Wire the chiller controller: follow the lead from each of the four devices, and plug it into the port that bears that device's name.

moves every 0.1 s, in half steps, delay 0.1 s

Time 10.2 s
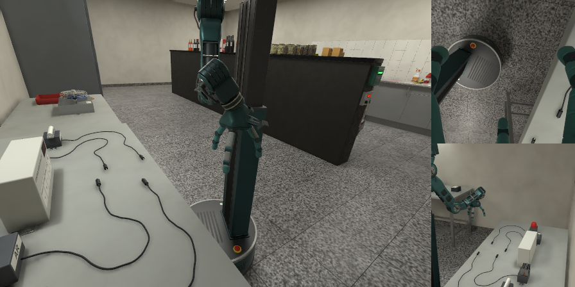C525 R517575389500600500402500479148t500416653i573542653m427542653e497537449

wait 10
B500500503
B500500509
B500500519
B499500530
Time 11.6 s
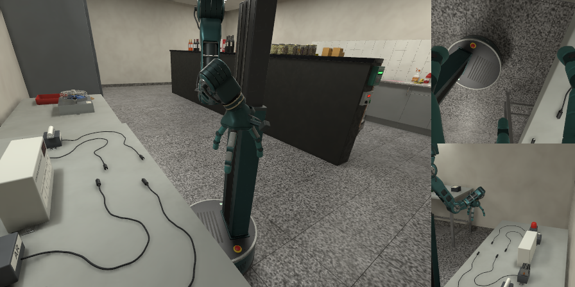C525 R520575390500600500403500477148t500416653i573542653m427542653e498537448

R503500500 B499500539
B499500548
B499500555
B499500562
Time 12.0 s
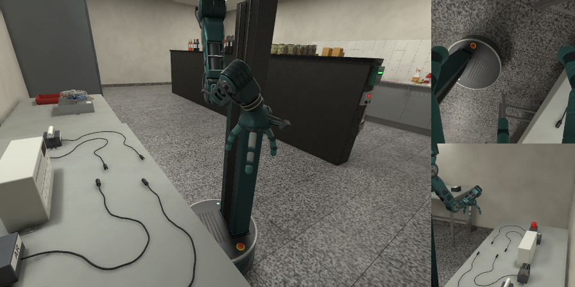C525 R533575391500600500406500466148t500416653i573542653m427542653e503537447

B499500568
B498500573
R502500501 B498500578
B498500581
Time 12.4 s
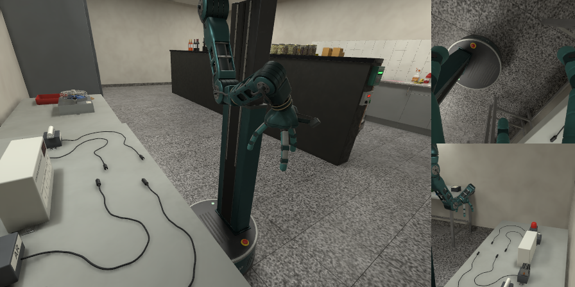C525 R555575397500600500415500447148t500416653i573542653m427542653e514537446

B499500583
B498500582
B498500582
B498500581
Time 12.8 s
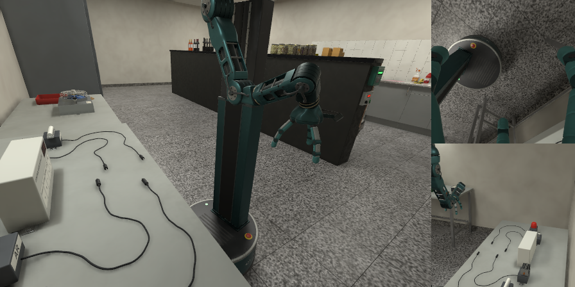C525 R579575411500600500430500428148t500416653i573542653m427542653e527537448

B499500578
B499500575
B499500569
B498500562
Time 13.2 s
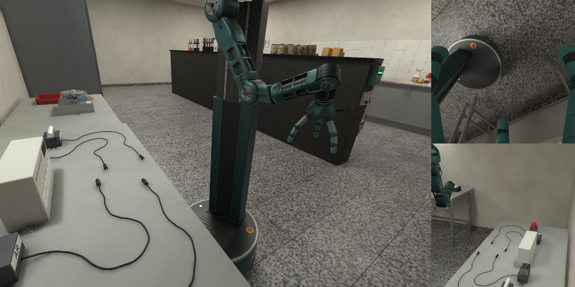C525 R599575430500600500450500413148t500416653i573542653m427542653e541537454

B499500556
B499500548
R498500499 B499500539
B499500530
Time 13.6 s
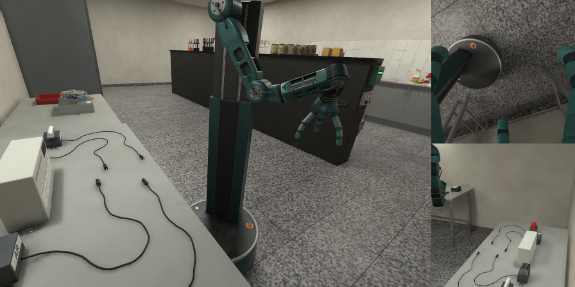C525 R608575442500600500463500407148t500416653i573542653m427542653e546537457

B500500521
B500500511
R498500499 B503500504
B512500503
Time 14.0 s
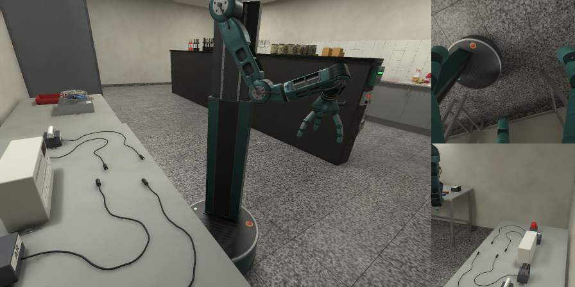C525 R611575447500600500468500405148t500416653i573542653m427542653e549537459

B526500506
R498500493 B539500510
B550501513
B558501516
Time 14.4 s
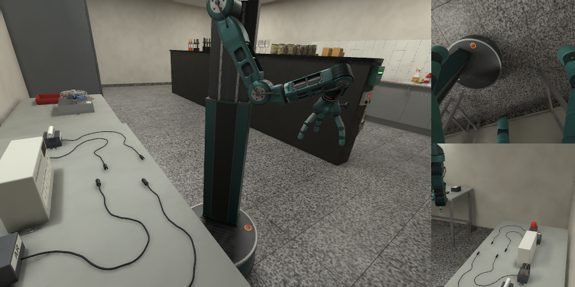C525 R608575438500600499470499405148t500416653i573542653m427542653e547537451

B562501516
B563501516
B561501516
B556501515
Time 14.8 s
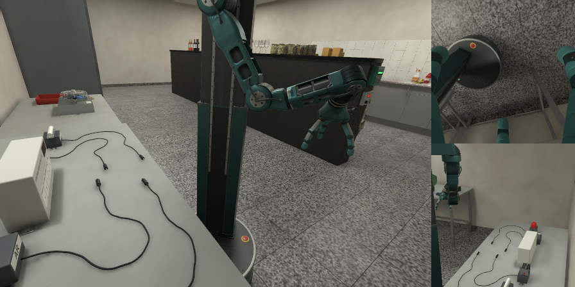C525 R602575414500600500475500403148t500416653i573542653m427542653e540537422

B548500512
B537500509
B524500507
B511500505
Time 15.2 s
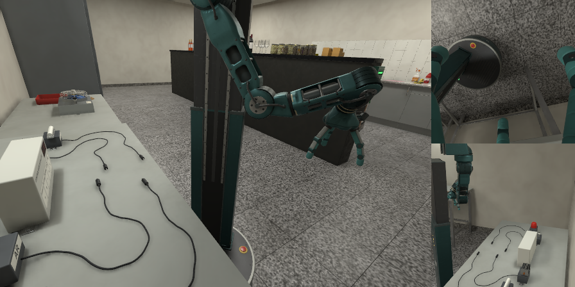C525 R599575401500600501478501403148t500416653i573542653m427542653e537537409

hold
hold
hold
hold
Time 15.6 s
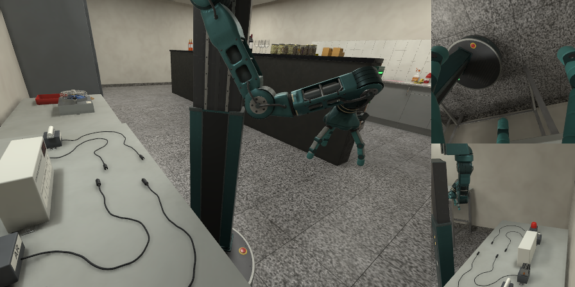C525 R600575401500600500478500402148t500416653i573542653m427542653e537537407

hold
R496498480500508500500t500505500i496498500m504498500
R492498467497516500500t500510500i491495500m509495500
R485502447496524502500t500512500i490494500m510494500
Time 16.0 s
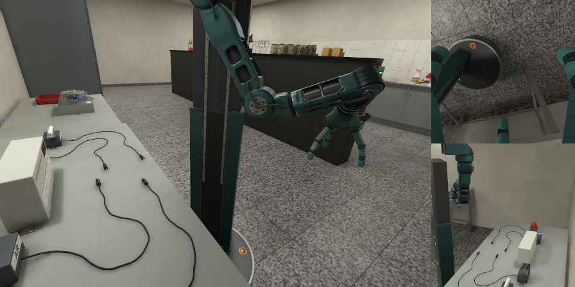C525 R599574398500600500474500403146t500419653i571541653m429541653e537537406

R475506428495532503500t500510500i491495500m509495500
R465510412493540505500t500507500i491495500m509495500
R456514404492542503500t500505500i491495500m509495500
R449514406492542503500t500505500i491495500m509495500
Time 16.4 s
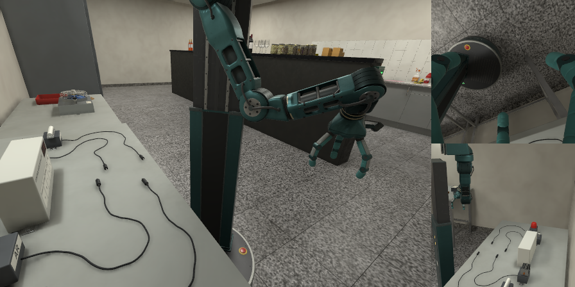C525 R593576382497600496451495413120t500431653i559534653m441534653e533538402

R444512412492544506500t500506500i491495500m509495500
R438514415492544506500t500507500i490494500m510495500
R434514417492542506500t500508500i490494500m510494500
R431514420492542506500t500508500i490494500m510494500
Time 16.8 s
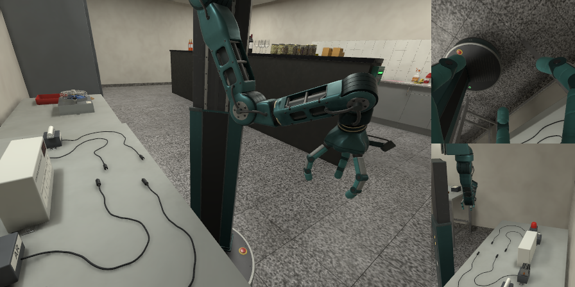C525 R581579363491599493427489433098t500438653i548528653m452528653e526539397

R427514425493542508500t500508500i490494496m510494496
R421514430493544508500t500508499i490494491m510494491
R417512434492544506500t500508499i490494487m510494487
R414512440492542506500t500510498i490494487m510494487
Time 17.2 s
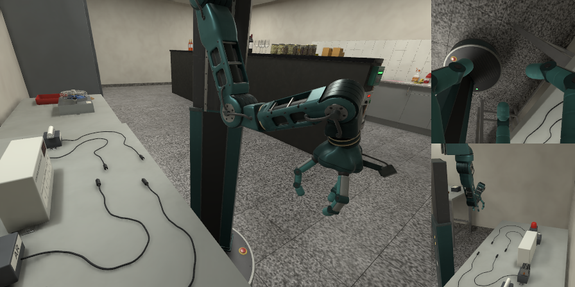C525 R564582347484598493410482460071t500448652i535520647m465520647e519541394

R411514445495542506500t500512493i490494492m510494492
R406512446495542506500t500511490i490494496m510494496
R404512452493542508500t500512487i492495499m509495499
R403512459493542508500t500511490m505497499
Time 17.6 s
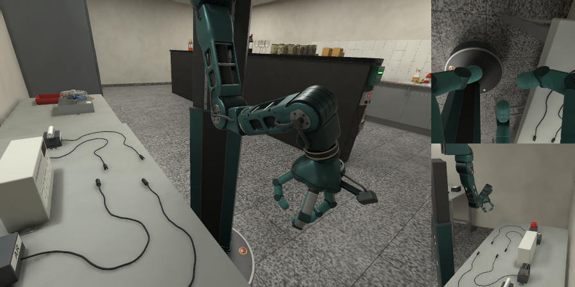C525 R545585335478597495403477491044t500462644i523513637m477513637e512542393

R401512465493542508500t500510494i496498499m504498499
R397510470493542508500t500507498i498499500m502499500
R395512476495542509500t500505500
R394512483495542509500t500505500
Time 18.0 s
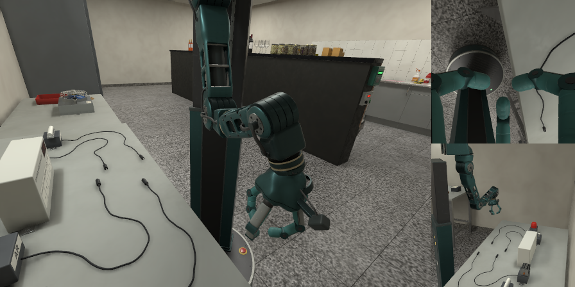C525 R523587328472596499406473522029t500474637i518511636m482511636e505544393

R394510488494542510500t500502500i499500500m501500500
R395508494494542510500t500503499i496498498m503498498
R394508501495540509500t500502500i499500500m501500500
R393510508495540509500t500502499i498499499m502499499
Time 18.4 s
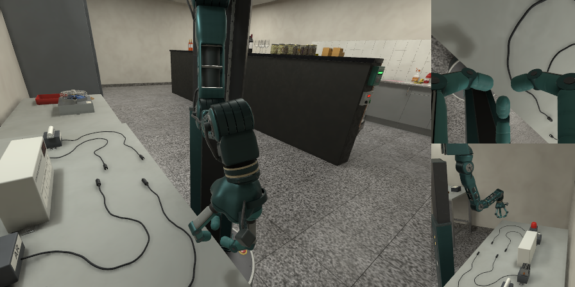C525 R500589326467594505420469551024t500478636i517510636m483510636e499545395

R395510512495542509500t500501501i501501501m499501501
R395508518495542509500t500501500
R394506522494540510500
R396508532495540512500
